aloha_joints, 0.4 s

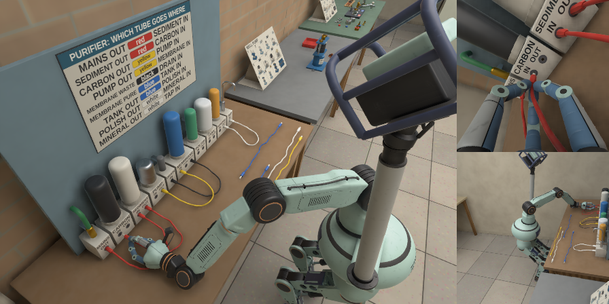R joints -49 67 67 54 -66 145, 602 481 848, 100 2 -9, -9 0 -100, 2, tips 0 -12 148, 7 5 146, -6 5 146. Torso joints 204. Base. Camera 48 754 1766, 37 -63 -68, -86 -51 0
[-0.855, 1.170, 1.178, 0.947, -1.149, 2.523, 0.02, 0.000, -0.012, 0.148, 0.007, 0.005, 0.146, -0.006, 0.005, 0.146, 0.204, 0.000, 0.000, 0.000]

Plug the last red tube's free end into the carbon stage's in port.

[-0.846, 1.188, 1.134, 0.951, -1.127, 2.501, 0.00, 0.000, -0.003, 0.144, 0.005, 0.003, 0.145, -0.004, 0.003, 0.145, 0.204, 0.000, 0.000, 0.000]
